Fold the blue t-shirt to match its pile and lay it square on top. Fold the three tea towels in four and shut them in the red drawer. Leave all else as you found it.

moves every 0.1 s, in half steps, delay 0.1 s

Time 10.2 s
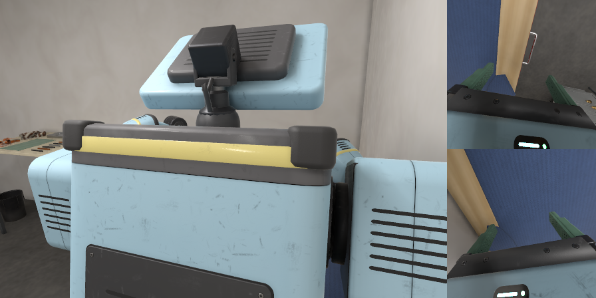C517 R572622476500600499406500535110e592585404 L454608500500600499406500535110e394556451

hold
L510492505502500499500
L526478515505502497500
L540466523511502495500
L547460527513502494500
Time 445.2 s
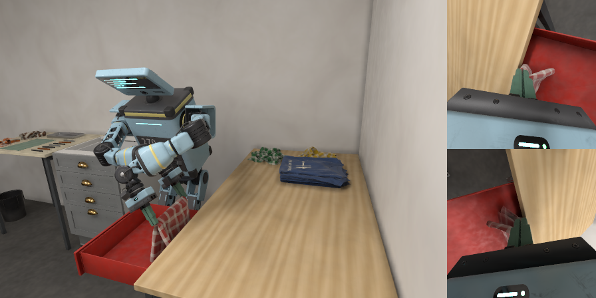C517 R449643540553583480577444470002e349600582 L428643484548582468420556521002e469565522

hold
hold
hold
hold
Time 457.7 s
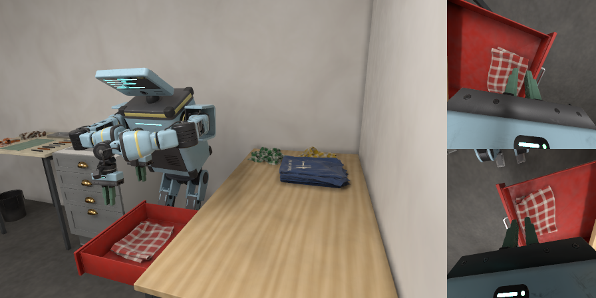C517 R395629562500600500593500463015e322579582 L380629503497599488403500523015e458566522

R478486499 L520486502504478500500
R481486500500502500500 L520486502504478500500
R481486500 L518486503504478500500
R479486501 L518486503504478500500
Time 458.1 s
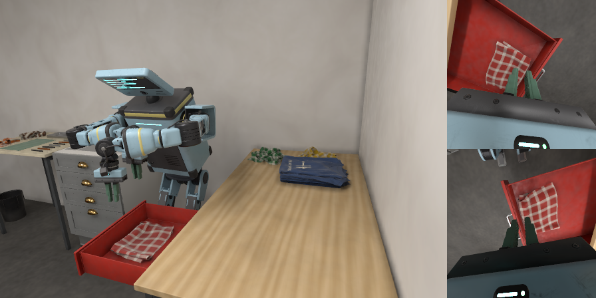C517 R390626561500600500593500462015e317577584 L385625503499600492400500504015e462565522

R479486501 L518488503504478500500
R481486500e485484507 L516486504504478500500
R481486500 L516486504504476500500
R479486501 L518486506505476501500
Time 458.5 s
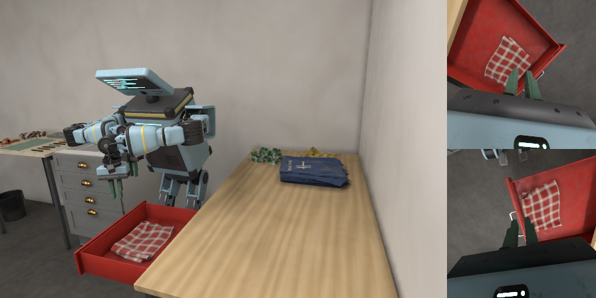C517 R386622562500600500593500462015e313575586 L389622504501600495401500486015e465564522

R481486500 L516488507505476501500e517490501
R481486500 L515488505503476501500e513486502
R481486500498502501500 L516488507503476501500
R481488500 L514486508503474501500
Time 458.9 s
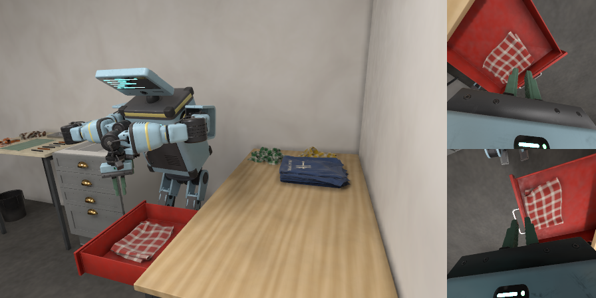C517 R382620562500600500593500462015e310574588 L392620505501600498405500470015e467562522

R481488500 L512488509503474501500
R481486500 L510488508503474501500
R481486500 L508488509503474501500
R483488499 L509488511500474500500
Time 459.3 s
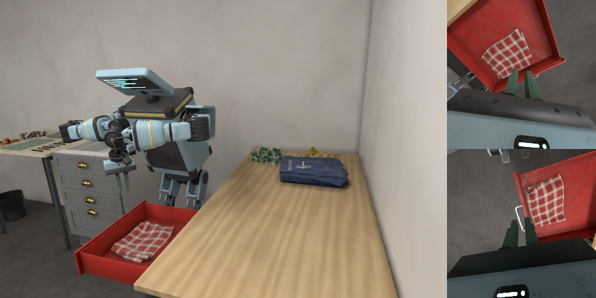C517 R377616562500600499592500461015e306572590 L395617507500600500414500449015e471561523

R484488500 L509488511500474500500
R482488502 L506488510500474500500
R481488500 L505488511500472500500
R483488499 L506488513500472500500e507484503
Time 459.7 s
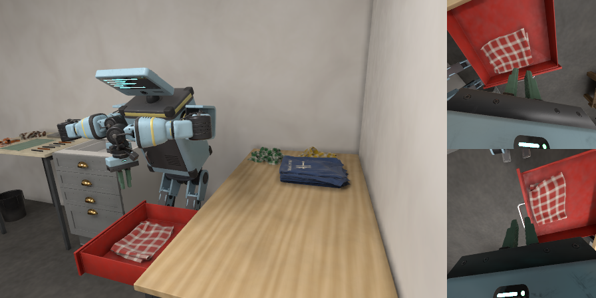C517 R373614562500600499592500462015e303570592 L397614510500600499426500432015e473559523

R483488499 L506488513501472502500
R483488499500498500500 L506488513501472502500
R484488500 L507488515502472499500
R484488500 L507488515502470499500
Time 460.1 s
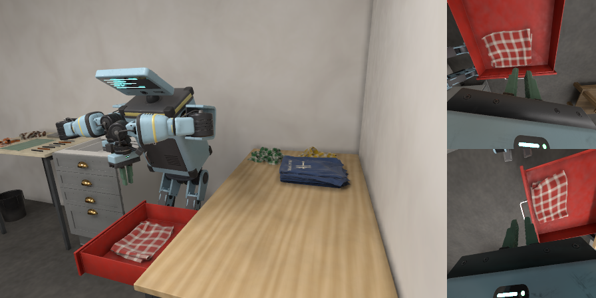C517 R370611561500600499593500462015e301569594 L398611513500600500443500418015e475557524

R483488499501498502500 L505488516500470500500
R483488499e489486509 L505490516500470500500
R484490500500498500500e486480511 L506490517500468500500
R484490500e487476513 L506488517500468500500
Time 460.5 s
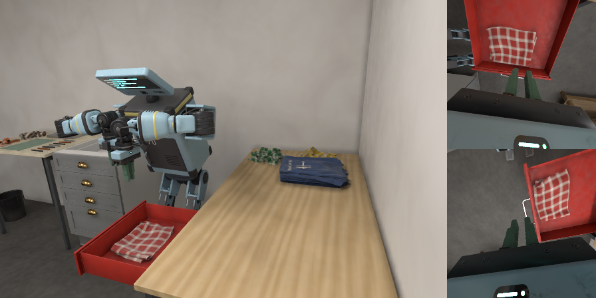C517 R366609561499600499593500464015e298566596 L399609517500600500464500407015e476555524

R484488500500498500500e488478512 L506488517500468500500
R483486499500496500500e488484512 L506488517500468500500
R484492500502496499500 L509492518502468499500
R485488498500496500500 L507488519501468502500
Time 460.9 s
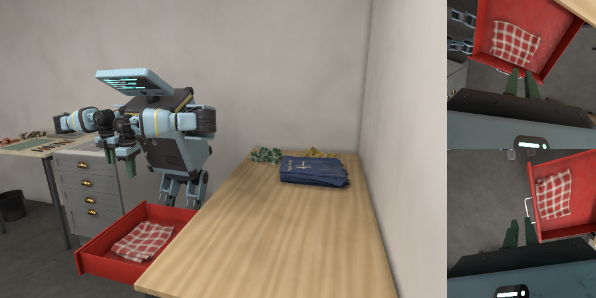C517 R362606561500600500594500466015e296563599 L401606520501600500489500401015e478553525

R484490500 L507490519501468502500e508486505
R484490500500496500500 L507490519500466500500
R484490500500496500500 L506490522500466500500
R486490499500496500500 L506492522500466500500
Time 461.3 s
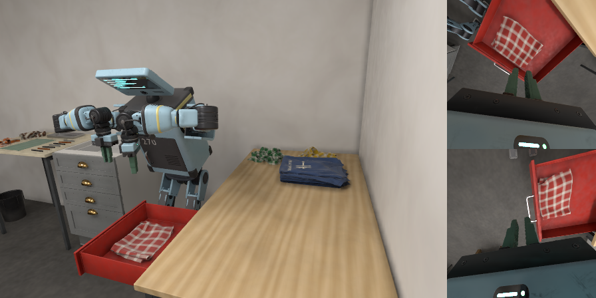C517 R359604561500600500595500468015e294562600 L402604524500600500512500401015e480551525

R486488499500496500500 L507490519500466500500
R486490499500496500500 L508490521500466500500
R486490499500496500500 L507490524501464502500
R486490499500494500500 L507490524503464501500e506486506
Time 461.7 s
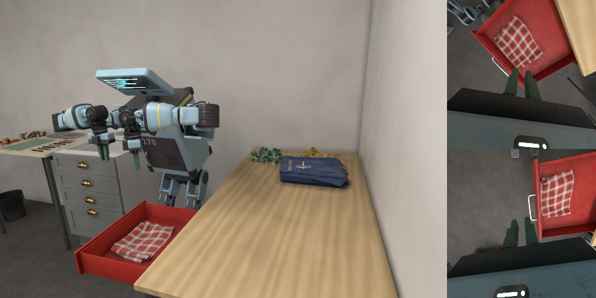C517 R356602561500600500596500471015e292561602 L404602529500600499537499407015e481549526

R486490499 L506490522502464499500e504480507
R486492499500496500500e492490510 L507490524500464500500
R486492499500496500500e493484511 L506492522500466500500
R493492500500496500500e497486507 L504494514500478500500
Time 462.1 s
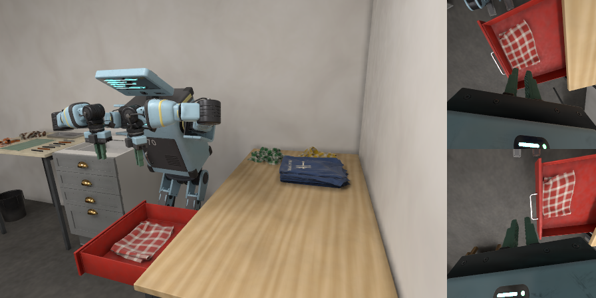C517 R352599561500600499597500475015e290559605 L406600535500600500564500423015e483545528

hold
hold
hold
hold
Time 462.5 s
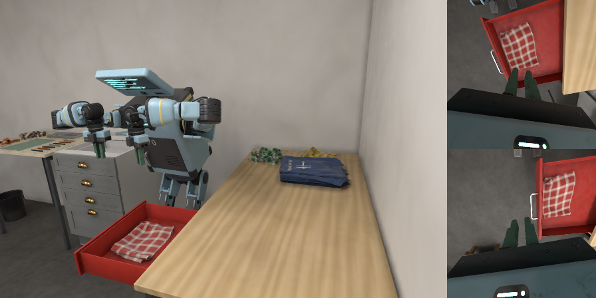C517 R352599561500600500597500476015e290559605 L406600535500600500567500425015e483545528

B500500503
B500501508
B501501514
R500500500 L502500499 B501502519
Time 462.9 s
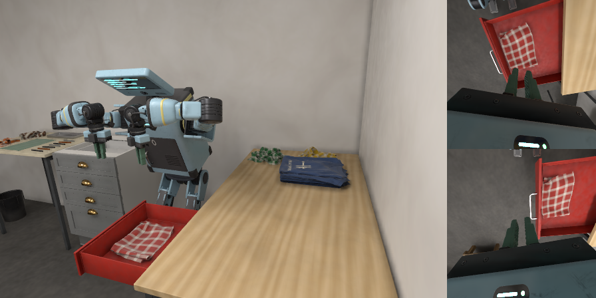C517 R354599560500600500598500478015e291559602 L409600535500600500568500427015e486545529

B502502525
B502503530
B502503536
B502503541
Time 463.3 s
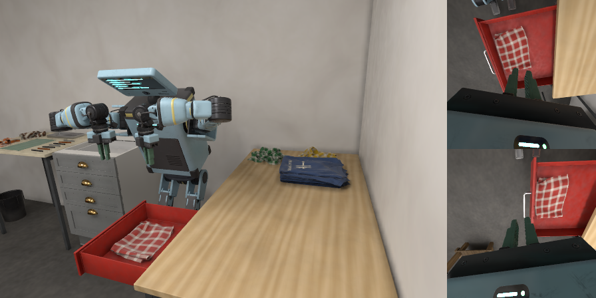C517 R363599553500600500599500487015e296559590 L419600534500600500575500433015e497545535

B502504545
B503505549
B503505554
B503505559
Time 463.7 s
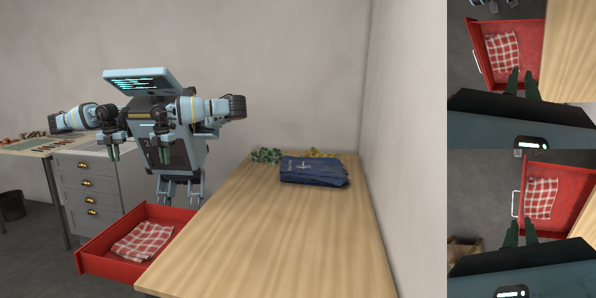C517 R379599544500600500600500502015e307559570 L438600534500600500584500446015e514545547

B503505563
B504506566
B504506569
B504506572
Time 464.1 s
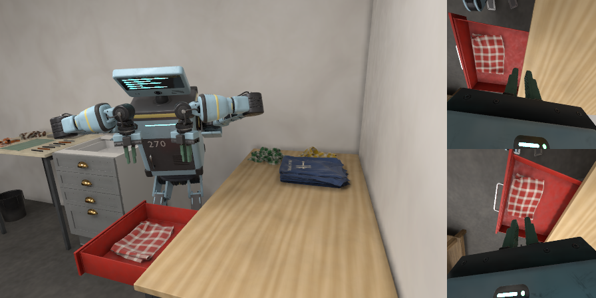C517 R401599537500600500597500523015e326559548 L461600538500600500593500464015e533545567

B504507575
B504507578
B504507580
B504507581
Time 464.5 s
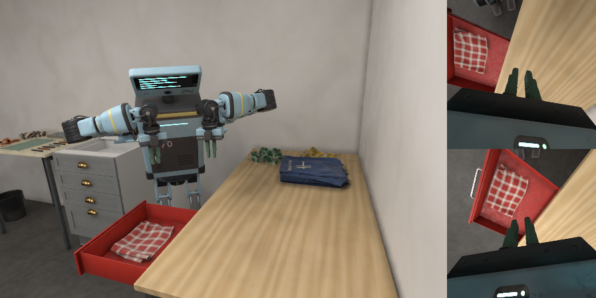C517 R430599534500600500589500545015e354559527 L488600550500600500599500487015e551545595

B504507582
B504507584
B505507584
B505508584
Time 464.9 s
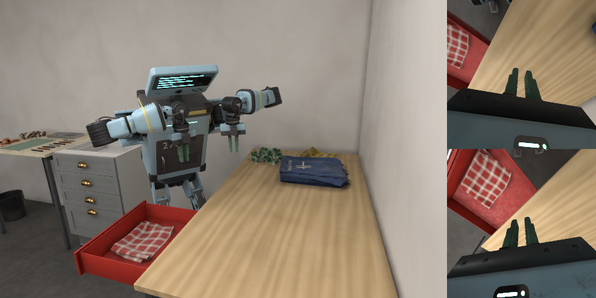C517 R460599539500600500575500567015e389559512 L512600569500600500599500513015e561545628

B504508584
B504507583
B504507582
B504507580
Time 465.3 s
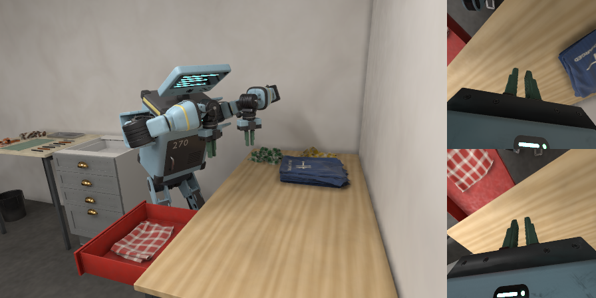C517 R488599551500600500555500584015e426559507 L530600593500600500593500538015e563545663

B504507579
B504507577
B504507574
B504506571
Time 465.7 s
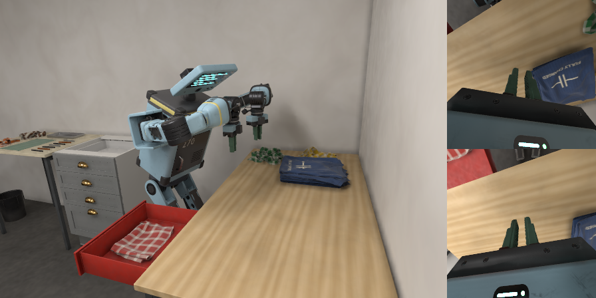C517 R510599568500600500534500594015e460559511 L541600619500600500581500559015e556545695

B504505569
B504505565
B503506561
B503505557
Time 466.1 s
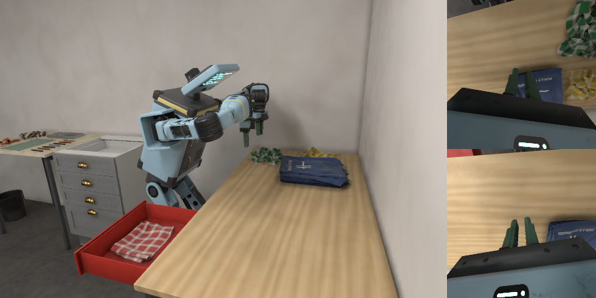C517 R525599586500600500514500599015e488559520 L546600643500600500567500574015e545545720

B503505553
B503504548
B502504543
B502503539
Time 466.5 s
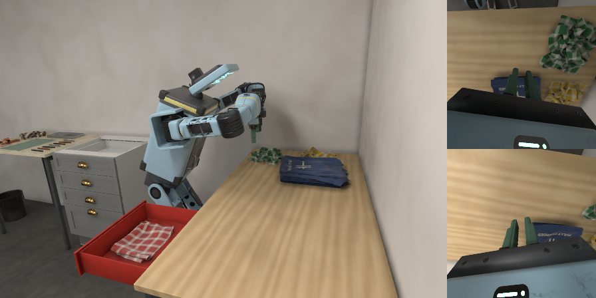C517 R534599602500600500499500600015e508559531 L546600661500600500555500583015e533545738

B502503534
B502502528
B501502523
B501502517
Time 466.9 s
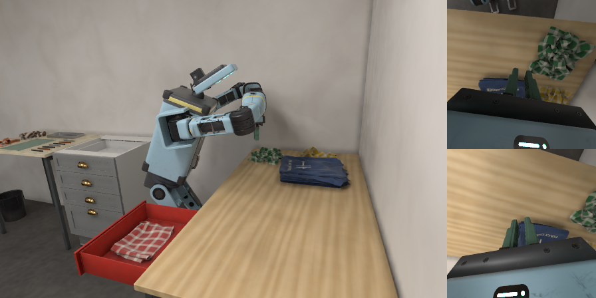C517 R538599612500600500489500599015e518559539 L544600672500600500547500588015e525545747

B501501512
B500500506
hold
hold
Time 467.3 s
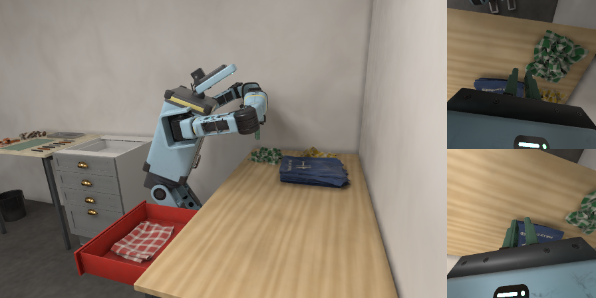C517 R539599615500600500487500599015e521559541 L544600674500600500545500589015e523545749

hold
hold
hold
B499500508
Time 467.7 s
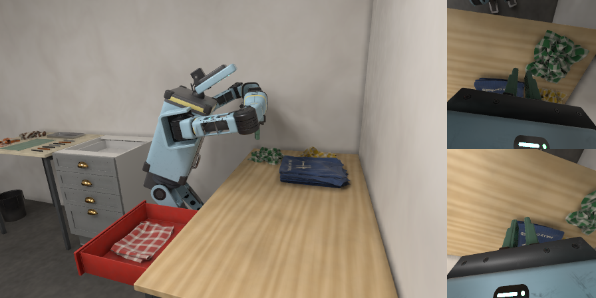C517 R539599615500600500487500599015e521559541 L544600674500600500546500589015e523545749

B498499521
B496498536
B494498549
B493498560
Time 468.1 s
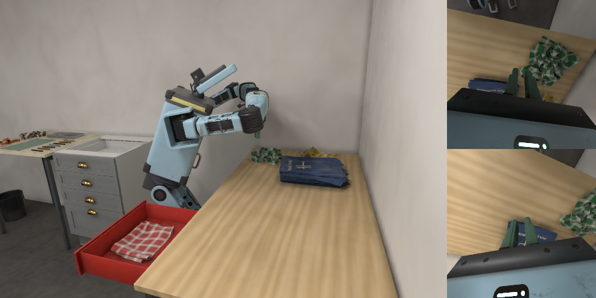C517 R540599622500600500479500598015e526559546 L540600682500600501538500592015e515545753

B493497566
B492497570
B492497570
B493497566
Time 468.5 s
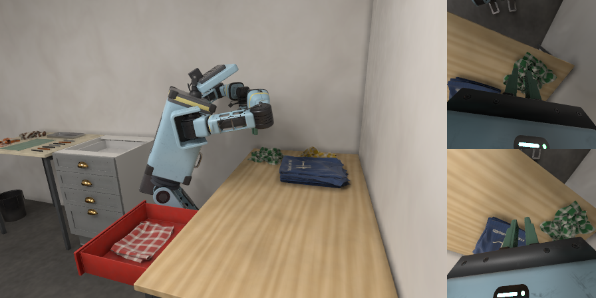C517 R538599645500600500457500590015e543559569 L524600703500600500516500599015e480545768

B494497560
B495498551
B496499538
B497499524
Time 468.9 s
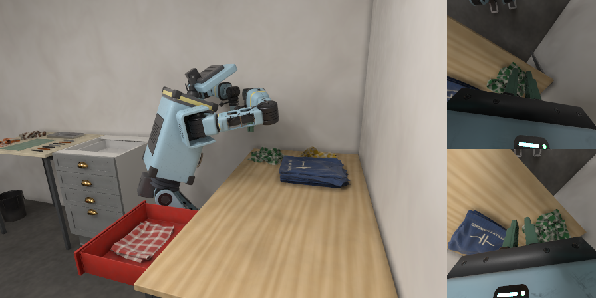C517 R534599659500600500444500583015e550559583 L511600714500600500501500600015e461545771

hold
hold
hold
hold
